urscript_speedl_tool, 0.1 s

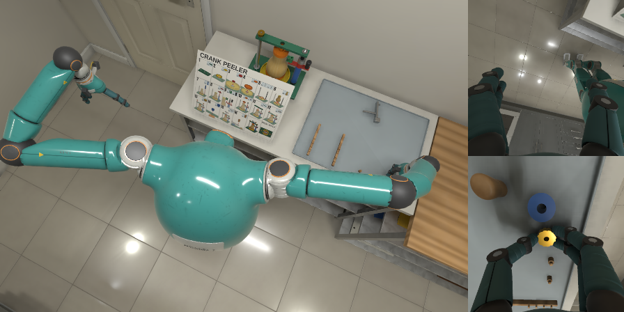R 681 1109 243, -1 100 1, -35 1 -94, 20, tips 0 -20 145, 12 17 146, -12 17 146. L -476 855 485, 0 100 0, 99 0 -16, 126, tips 0 75 145, 12 -74 147, -12 -74 147. Base. Camera 1131, 0 95 30, 100 0 0

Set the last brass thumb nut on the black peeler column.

speedl(in_tool([-0.051, -0.021, -0.110, 0.00, 0.00, -0.09]), a=5) # right
rq_move(244) # right
set_thumb([0.000, 0.000, 0.000]) # right
set_index([0.000, 0.000, 0.000]) # right
set_middle([0.000, 0.000, 0.000]) # right
speedl(in_tool([0.000, 0.000, 0.000, 0.00, 0.00, 0.00]), a=5) # left
rq_move(0) # left
set_thumb([0.000, 0.000, 0.000]) # left
set_index([0.000, 0.000, 0.000]) # left
set_middle([0.000, 0.000, 0.000]) # left
set_base([0.000, 0.000, 0.00])
